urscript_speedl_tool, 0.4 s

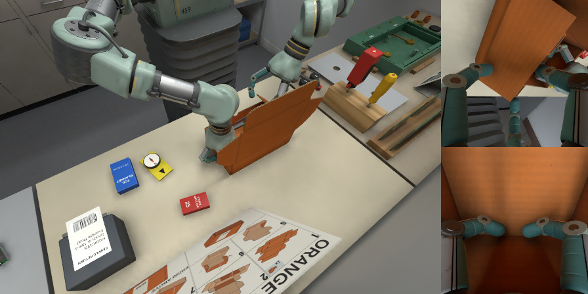R 4 581 345, 1 100 0, 5 0 -100, 30, tips 0 -24 128, 17 11 128, -22 12 130. L 140 458 468, -36 91 -22, 7 -21 -98, 71, tips 0 42 145, 38 -23 148, -38 -21 145. Base. Camera 578, 1 84 55, 100 -1 0

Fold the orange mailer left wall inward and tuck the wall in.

speedl(in_tool([0.000, 0.000, 0.000, 0.00, 0.00, 0.00]), a=5) # right
rq_move(185) # right
set_thumb([0.000, 0.000, 0.000]) # right
set_index([0.000, 0.000, 0.000]) # right
set_middle([0.000, 0.000, 0.000]) # right
speedl(in_tool([-0.042, 0.016, 0.029, 0.14, 0.11, 0.14]), a=5) # left
rq_move(132) # left
set_thumb([0.000, 0.000, 0.000]) # left
set_index([-0.001, 0.002, -0.003]) # left
set_middle([0.000, 0.000, 0.000]) # left
set_base([0.000, 0.000, 0.000])
